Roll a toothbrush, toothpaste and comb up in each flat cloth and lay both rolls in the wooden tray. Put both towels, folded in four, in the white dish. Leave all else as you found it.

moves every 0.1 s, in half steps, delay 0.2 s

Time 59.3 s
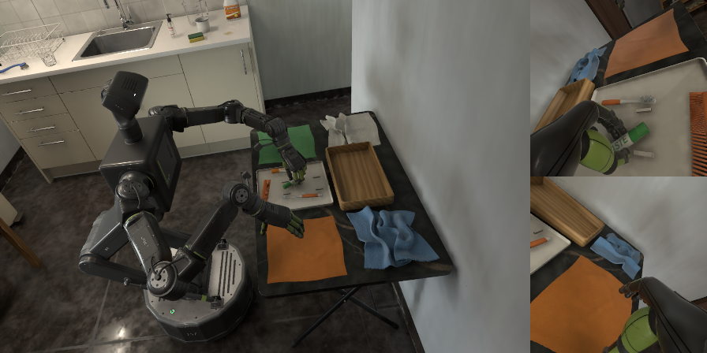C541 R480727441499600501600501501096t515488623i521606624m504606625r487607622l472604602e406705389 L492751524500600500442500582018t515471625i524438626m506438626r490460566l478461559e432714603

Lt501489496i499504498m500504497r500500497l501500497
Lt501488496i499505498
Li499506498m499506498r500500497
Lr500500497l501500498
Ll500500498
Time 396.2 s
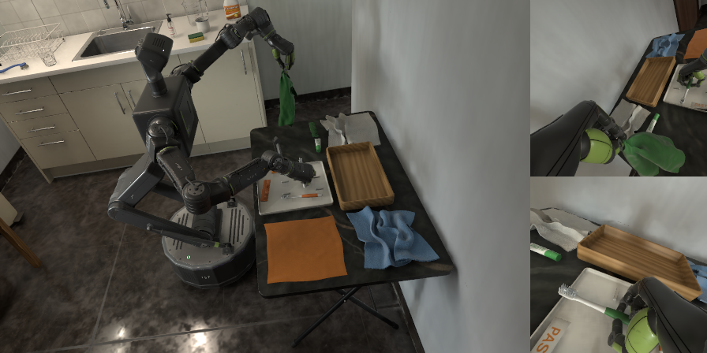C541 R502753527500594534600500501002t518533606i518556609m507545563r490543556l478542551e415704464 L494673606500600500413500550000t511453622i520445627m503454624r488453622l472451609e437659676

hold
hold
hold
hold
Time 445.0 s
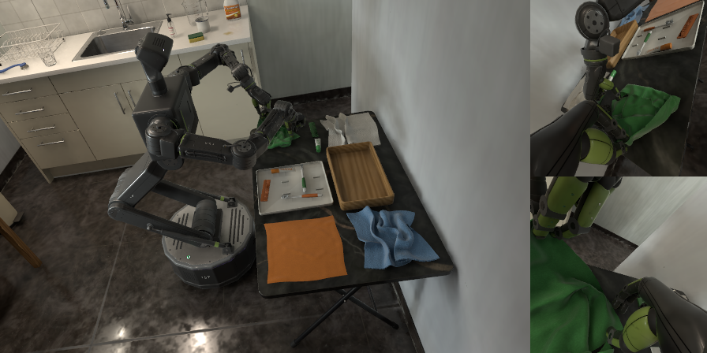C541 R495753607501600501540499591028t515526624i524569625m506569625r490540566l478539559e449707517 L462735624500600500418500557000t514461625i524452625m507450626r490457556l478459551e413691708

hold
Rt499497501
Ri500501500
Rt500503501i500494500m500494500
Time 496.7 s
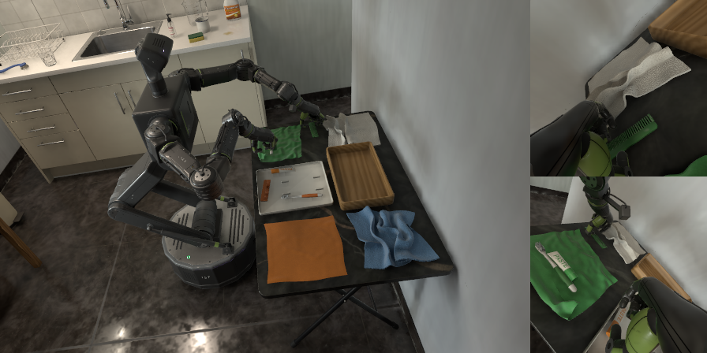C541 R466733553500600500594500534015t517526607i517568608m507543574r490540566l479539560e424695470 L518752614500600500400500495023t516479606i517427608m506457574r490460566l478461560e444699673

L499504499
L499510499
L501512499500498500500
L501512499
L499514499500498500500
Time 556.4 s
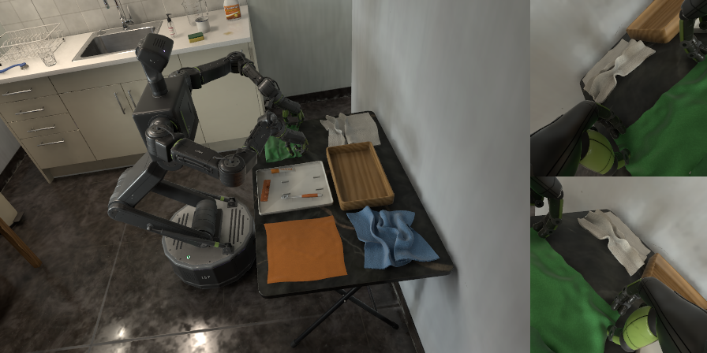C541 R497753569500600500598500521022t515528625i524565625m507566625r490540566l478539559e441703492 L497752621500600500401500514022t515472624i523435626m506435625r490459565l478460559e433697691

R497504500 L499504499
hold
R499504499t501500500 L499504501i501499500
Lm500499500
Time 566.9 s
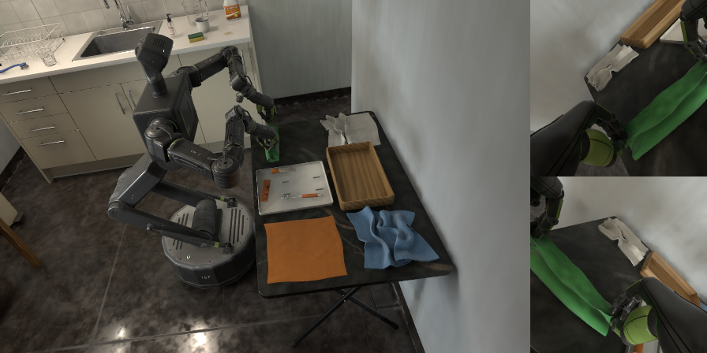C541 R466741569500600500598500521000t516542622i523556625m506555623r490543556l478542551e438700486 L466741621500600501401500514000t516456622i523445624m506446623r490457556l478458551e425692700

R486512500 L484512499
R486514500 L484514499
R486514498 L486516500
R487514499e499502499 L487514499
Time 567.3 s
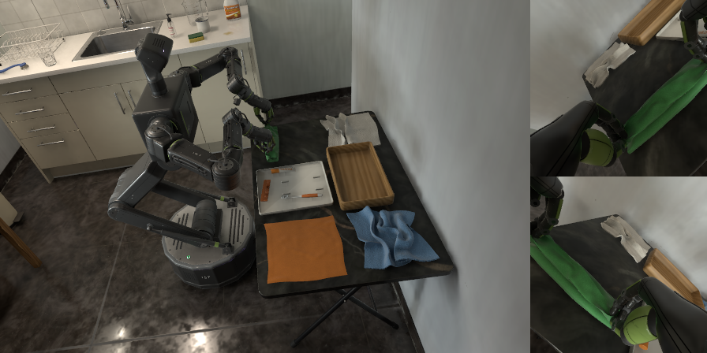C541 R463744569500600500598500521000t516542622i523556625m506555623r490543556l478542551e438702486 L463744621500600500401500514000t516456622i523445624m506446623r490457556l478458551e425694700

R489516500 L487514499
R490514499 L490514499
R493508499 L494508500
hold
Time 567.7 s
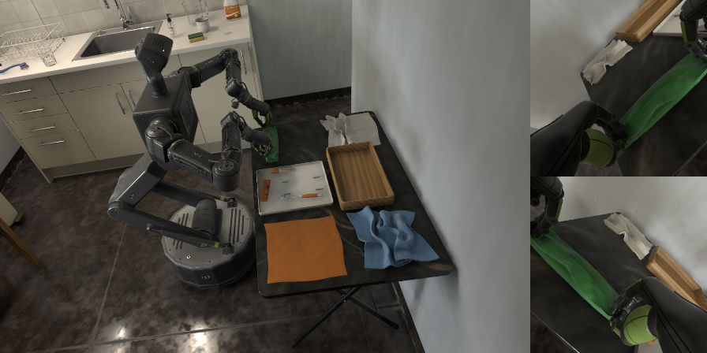C541 R461748569500600500598500521000t516542622i523556625m506555623r490543556l478542551e437703485 L460747621500600501401500514000t516456622i523445624m506446623r490457556l478458551e424696700

hold
hold
hold
hold
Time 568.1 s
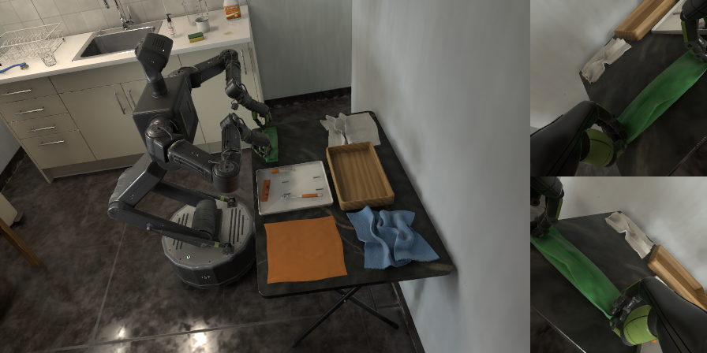C541 R460749569500600500598500521000t516542622i523556625m506555623r490543556l478542551e437703485 L460748621500600501401500514000t516456622i523445624m506446623r490457556l478458551e424697700

hold
hold
hold
hold
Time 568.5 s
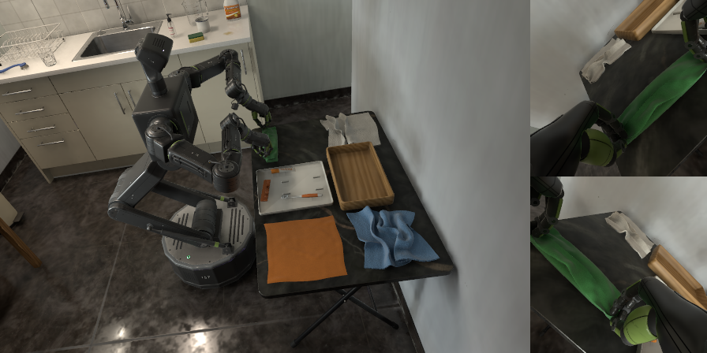C541 R460749569500600500598500521000t516542622i523556625m506555623r490543556l478542551e437703485 L460748621500600501401500514000t516456622i523445624m506446623r490457556l478458551e424697700

hold
hold
hold
hold
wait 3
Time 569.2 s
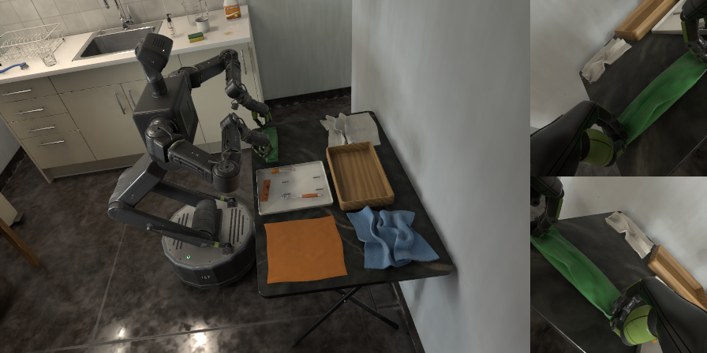C541 R460749569500600500598500521000t516542622i523556625m506555623r490543556l478542551e437703485 L460748621500600501401500514000t516456622i523445624m506446623r490457556l478458551e424697700

hold
hold
hold
hold
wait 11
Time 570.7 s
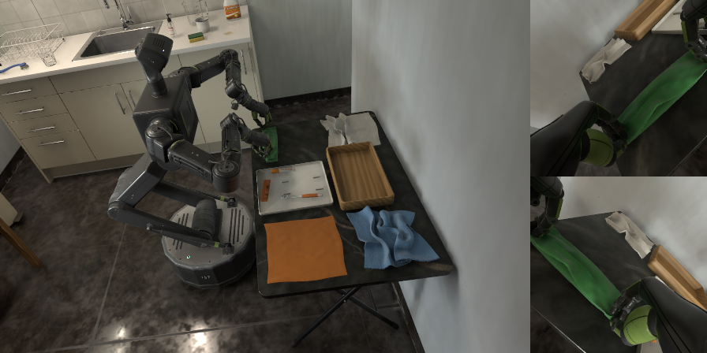C541 R460749569500600500598500521000t516542622i523556625m506555623r490543556l478542551e437703485 L460748621500600501401500514000t516456622i523445624m506446623r490457556l478458551e424697700

hold
hold
hold
hold
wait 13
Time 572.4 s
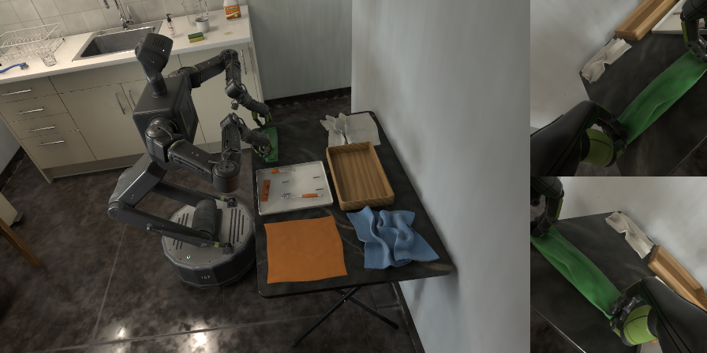C541 R460749569500600500598500521000t516542622i523556625m506555623r490543556l478542551e437703485 L460748621500600501401500514000t516456622i523445624m506446623r490457556l478458551e424697700

hold
hold
hold
hold
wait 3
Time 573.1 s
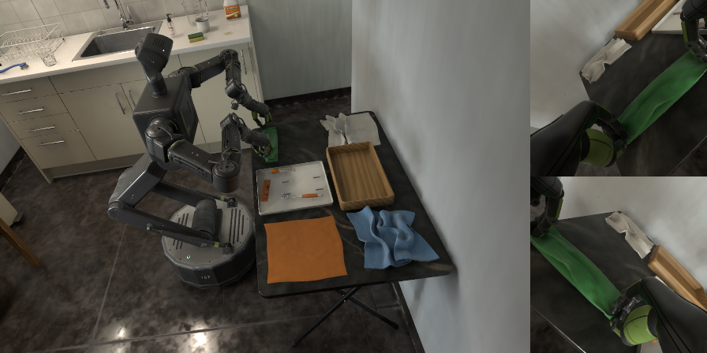C541 R460749569500600500598500521000t516542622i523556625m506555623r490543556l478542551e437703485 L460748621500600501401500514000t516456622i523445624m506446623r490457556l478458551e424697700

hold
hold
hold
hold
hold
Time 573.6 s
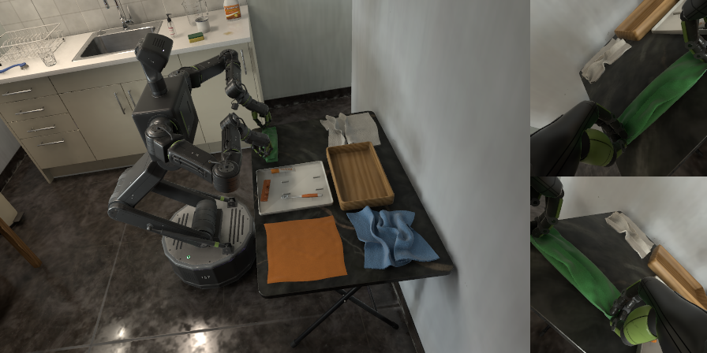C541 R460749569500600500598500521000t516542622i523556625m506555623r490543556l478542551e437703485 L460748621500600501401500514000t516456622i523445624m506446623r490457556l478458551e424697700

hold
hold
hold
hold
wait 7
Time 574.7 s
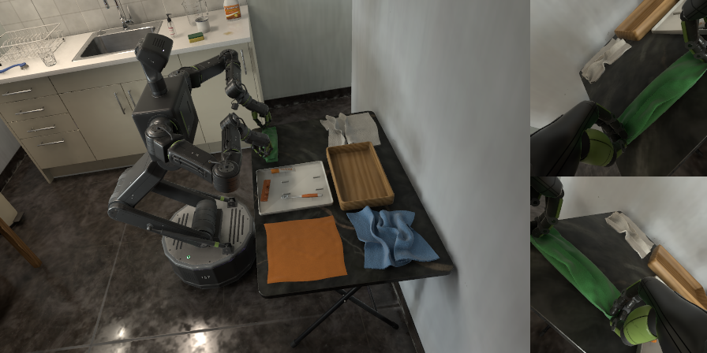C541 R460749569500600500598500521000t516542622i523556625m506555623r490543556l478542551e437703485 L460748621500600501401500514000t516456622i523445624m506446623r490457556l478458551e424697700

hold
hold
hold
hold
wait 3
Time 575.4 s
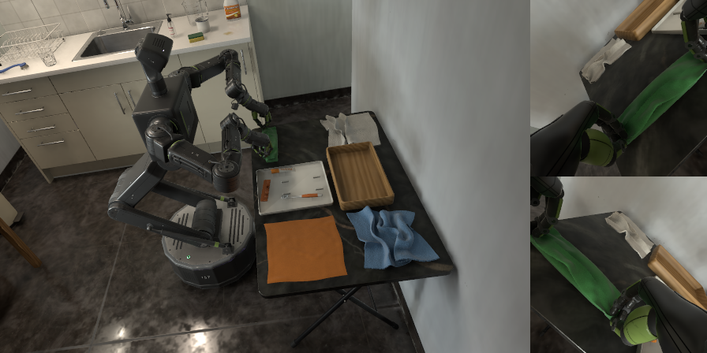C541 R460749569500600500598500521000t516542622i523556625m506555623r490543556l478542551e437703485 L460748621500600501401500514000t516456622i523445624m506446623r490457556l478458551e424697700

hold
hold
hold
hold
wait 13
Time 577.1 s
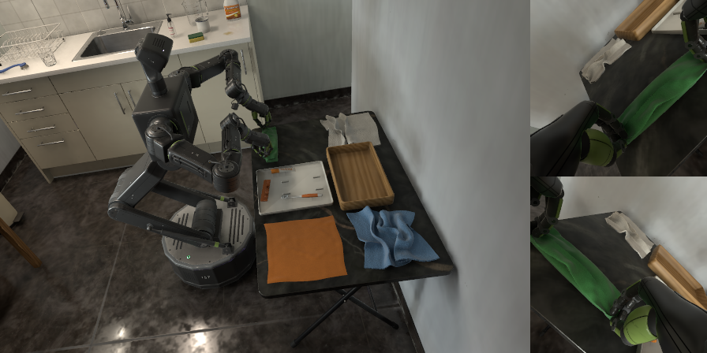C541 R460749569500600500598500521000t516542622i523556625m506555623r490543556l478542551e437703485 L460748621500600501401500514000t516456622i523445624m506446623r490457556l478458551e424697700

hold
hold
hold
hold
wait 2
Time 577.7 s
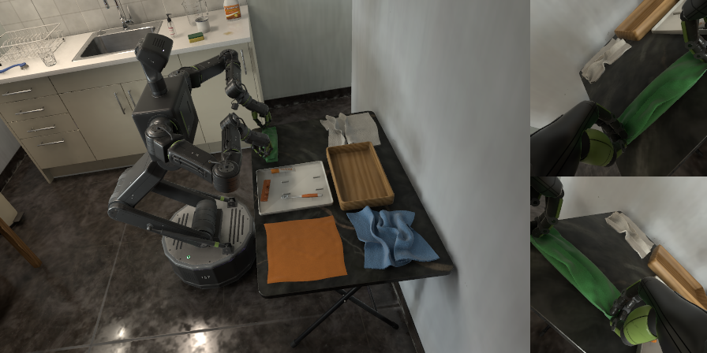C541 R460749569500600500598500521000t516542622i523556625m506555623r490543556l478542551e437703485 L460748621500600501401500514000t516456622i523445624m506446623r490457556l478458551e424697700

hold
hold
hold
hold
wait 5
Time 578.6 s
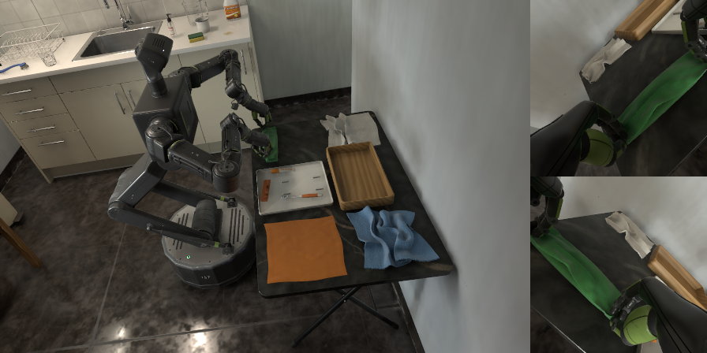C541 R460749569500600500598500521000t516542622i523556625m506555623r490543556l478542551e437703485 L460748621500600501401500514000t516456622i523445624m506446623r490457556l478458551e424697700

hold
hold
hold
hold
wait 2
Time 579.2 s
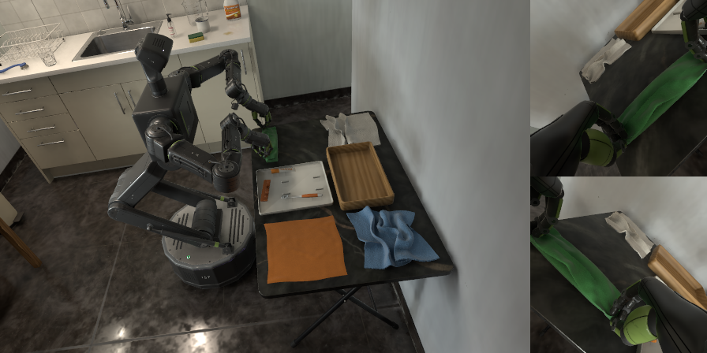C541 R460749569500600500598500521000t516542622i523556625m506555623r490543556l478542551e437703485 L460748621500600501401500514000t516456622i523445624m506446623r490457556l478458551e424697700

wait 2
R499496499500500506500 L497498500499500507500
R499496499499500513500t500499500i500501500m500502501r500499502l500499501 L497496500499500513500t500501500i500499500m500498500r500501502l500501501
R499496499499500516500t500491502i500507501m501508502r500499504l501499503 L500494500499500516500t499511502i501493501m501491502r500501503l500501503
R499494499501500517500t499486502i501510501m501511502r500499506l501498508 L499494499501500517500t499516502i501489501m501488502r500501506l501502507
R499496499501500517500t499487502r500499505 L499496499501500517500t499515502r500501505l501502507
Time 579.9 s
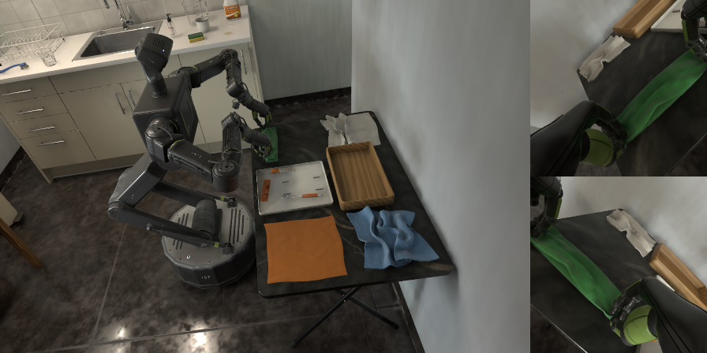C541 R460749569494600500597506521000t516541622i523556625m506556624r490542557l478541551e437703486 L460748621494600500401494514000t516457622i523444625m506445624r490458557l478459552e424696700

R500496497500500514500m500505500 L499496499499500516500
R500498497500500514500i500502500r500500502 L500496500499500516500r500500502l500500502
R499498499500500514500r500500502l500500501 L500498500500500514500r500500502l500500501
R500502500499500510500 L500502500500500508500r500500502
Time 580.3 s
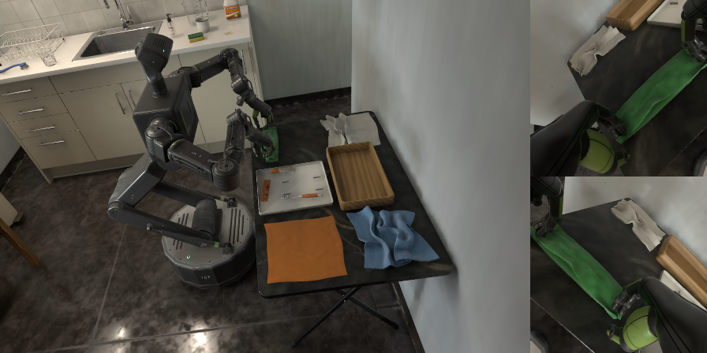C541 R460748568482598500596518521023t515528624i524566626m507566625r490541563l479539559e438702485 L459747621481598500403481514023t515472625i524434626m507434626r490459563l479461559e426694699

R500506500500500503500r500500502 L497506500r500500502
R497510500 L497512500
R497512500r500499501 L497514500r500501501e500498500
R499510499 L499508499r500501501e501496499
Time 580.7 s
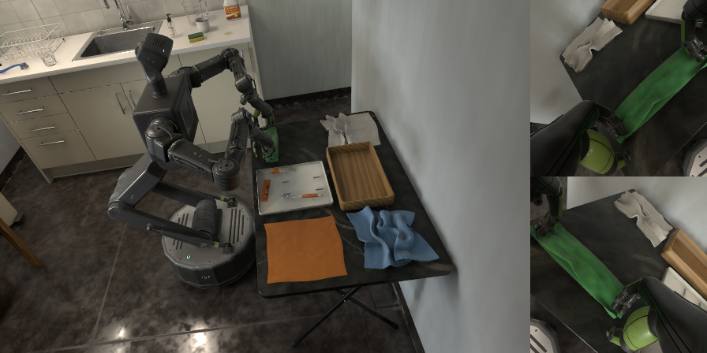C541 R460750568476597500595524521024t515527625i524566625m506566625r490541565l479539559e438702486 L459748621476597500404476514024t515473625i524434626m507434626r490459565l478461559e426695699

hold
hold
hold
hold
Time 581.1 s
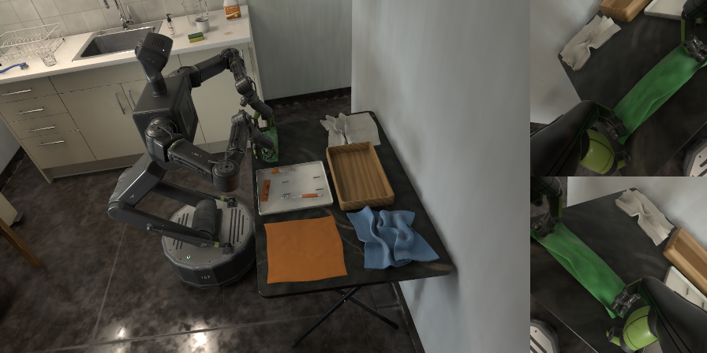C541 R460751568476597500595523521024t515527625i524566625m506566625r490540566l479539560e437703486 L459750621476597500404476514024t515473625i524434625m507434626r490460566l478461559e426694699

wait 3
R494498500 L494498500
R489498500 L489498500
R487498499 L486500500
R487500499 L486500500
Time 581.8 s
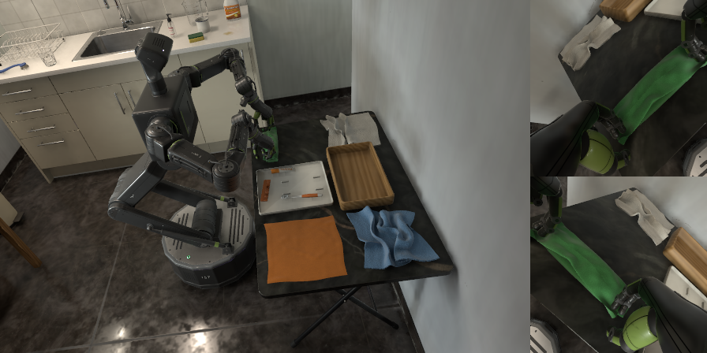C541 R459751568476597500595523521024t515527625i524566625m506566625r490540566l479539560e437703486 L459750621476597500404476514024t515473625i524434625m507434626r490460566l478461559e426695699

R487500499 L486500500
R487500499 L487498502
R487498499 L487498502
R486498498 L487498499
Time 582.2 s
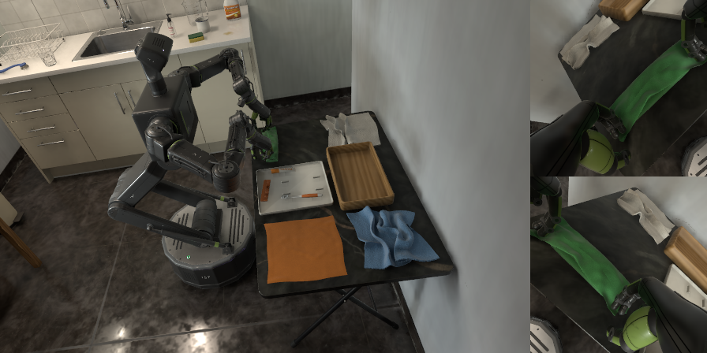C541 R457752568476597500595523521024t515527625i524566625m506566625r490540566l479539560e437704485 L456751621476597500404476514024t515473625i524434625m507434626r490460566l478461559e425695700

R486500498 L487500499
R489500498 L487500499
hold
R497498500
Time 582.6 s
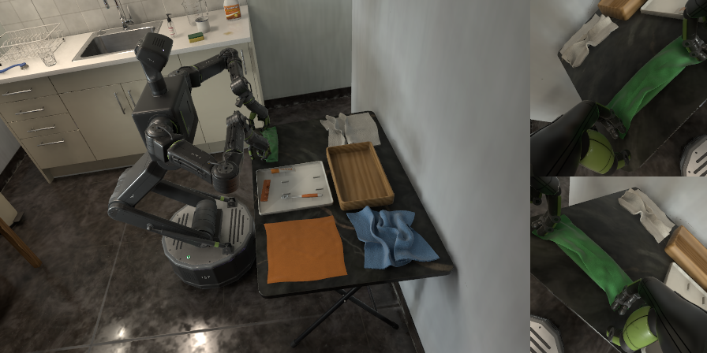C541 R454752568476597500595523521024t515527625i524566625m506566625r490540566l479539560e437704485 L453751621476597500404476514024t515473625i524434625m507434626r490460566l478461559e424695700

hold
R497498500
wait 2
R497498500
hold
R497498500
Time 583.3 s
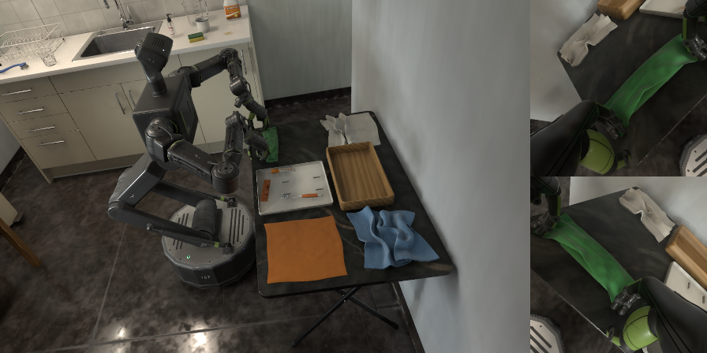C541 R453752568476597500595523521024t515527625i524566625m506566625r490540566l479539560e437704485 L453751621476597500404476514024t515473625i524434625m507434626r490460566l478461559e424695700

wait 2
R499482499 L497484500
R499468499 L499470501
R499466499 L497468503
R499470501 L499472507
R503476506 L503476517500502497500
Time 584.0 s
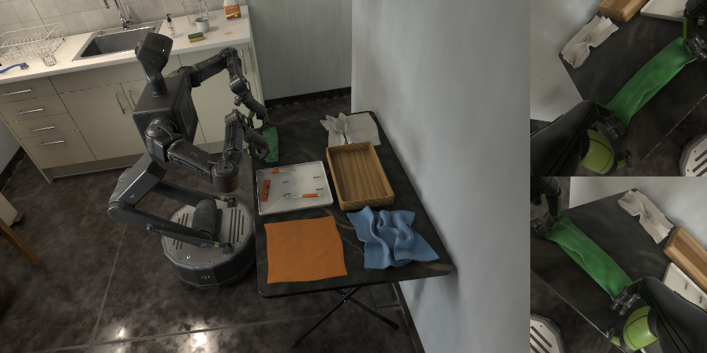C541 R453748568476597500595523521024t515527625i524566625m506566625r490540566l479539560e437702485 L453747621476597500404476514024t515473625i524434625m507434626r490460566l478461559e424693701

R507480513 L505480530500504494500
R509482522 L510482545500504494500
R514484529 L516482556498504493500
R518488533 L519482562498504493500
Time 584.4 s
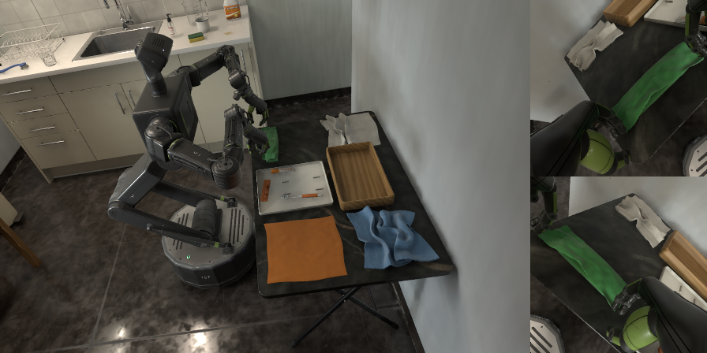C541 R455743570476597500595523521024t515527625i524566625m506566625r490540566l479539560e440699488 L454742626479598500404479516024t515473625i524434625m507434626r490460566l478461559e418691705

R517492535 L517486557500504494500
R515496536 L514490546500504492500
R514500538 L507492531500504492500
R514504541 L502494516
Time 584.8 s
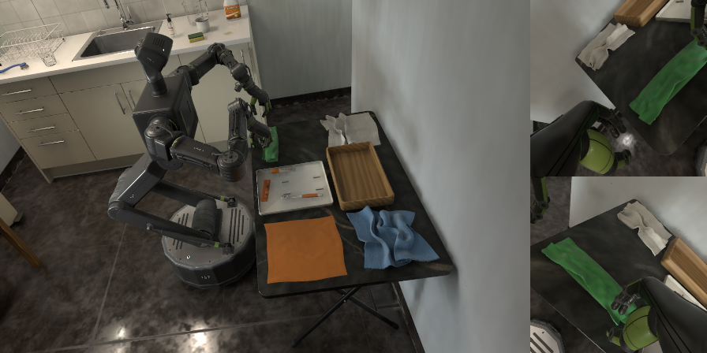C541 R458741578476597500595524521024t515527625i524566625m506566625r490540566l479539560e444699496 L459739639484599500403484519024t515473625i524434625m507434626r490460566l478461559e405690712

R514506543 L500498503500502500500
R514512546
R513514545
R508508527
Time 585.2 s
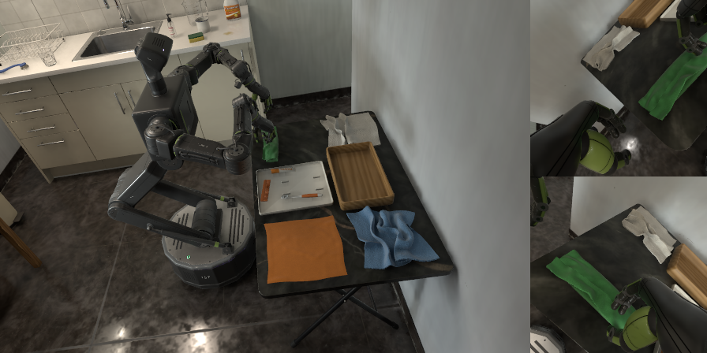C541 R462742587476597500595524521024t515527625i524566625m506566625r490540566l479539560e448700506 L460739642486599500403486521024t515473625i524434625m507434626r490460566l478461559e403690714

R502500507
hold
hold
hold
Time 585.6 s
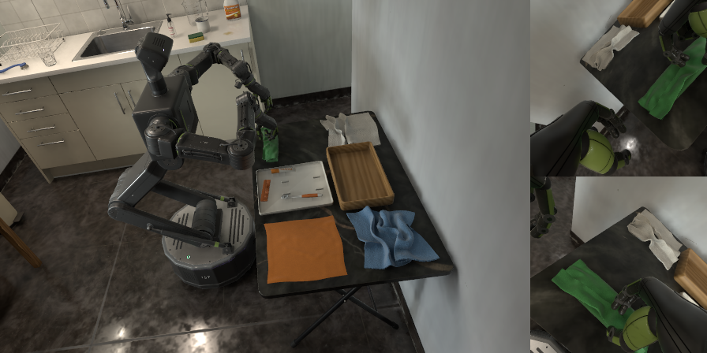C541 R464744592476597500595524521024t515527625i524566625m506566625r490540566l479539560e449701509 L460739642486599500403486521024t515473625i524434625m507434626r490460566l478461559e403690713

hold
hold
hold
R500498497
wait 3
R496502499
R494504497
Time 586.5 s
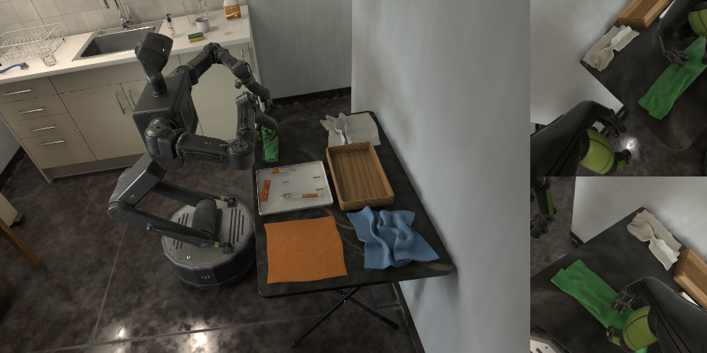C541 R464744592476597500595523521024t515527625i524566625m506566625r490540566l479539560e449701509 L460739642486599500403486521024t515473625i524434625m507434626r490460566l478461559e403690713

R494506497
R496506499
R494506500
R494504500
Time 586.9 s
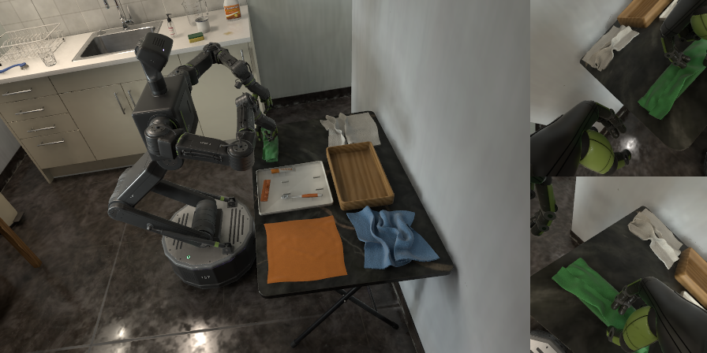C541 R463746592476597500595523521024t515527625i524566625m506566625r490540566l479539560e449702509 L460739642486599500403486521024t515473625i524434625m507434626r490460566l478461559e403690713

R496502499
hold
hold
hold
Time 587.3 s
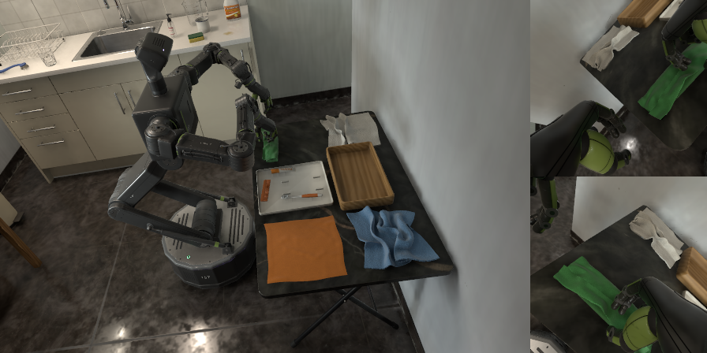C541 R462747592476597500595523521024t515527625i524566625m506566625r490540566l479539560e449702509 L460739642486599500403486521024t515473625i524434625m507434626r490460566l478461559e403690713

R494498497
R490500499
R489500498
R487500499
R487500499
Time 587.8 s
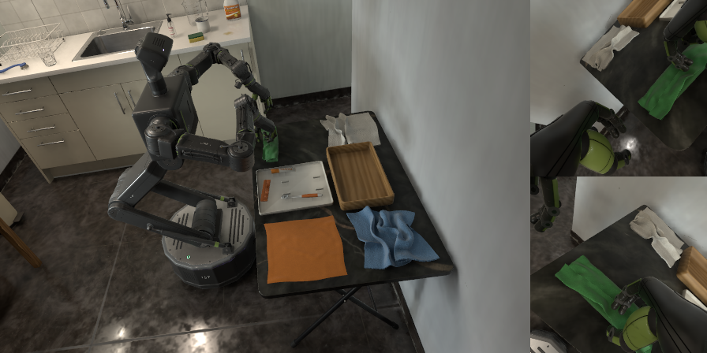C541 R461747592476597500595523521024t515527625i524566625m506566625r490540566l479539560e449703509 L460739642486599500403486521024t515473625i524434625m507434626r490460566l478461559e403690713

R487500499
R487500499
R487500499
R486498498
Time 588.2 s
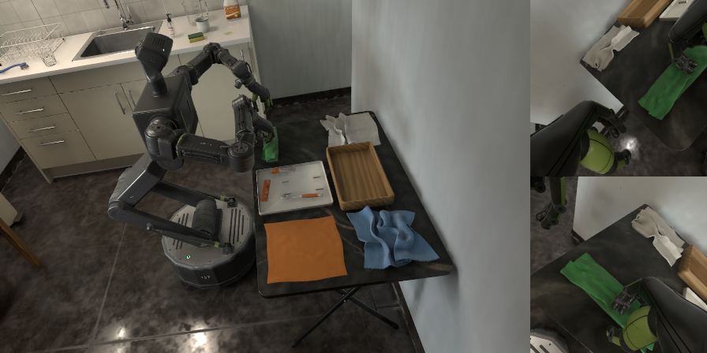C541 R458747592476597500595523521024t515527625i524566625m506566625r490540566l479539560e448703509 L460739642486599500403486521024t515473625i524434625m507434626r490460566l478461559e403690713

R486498498
hold
hold
hold
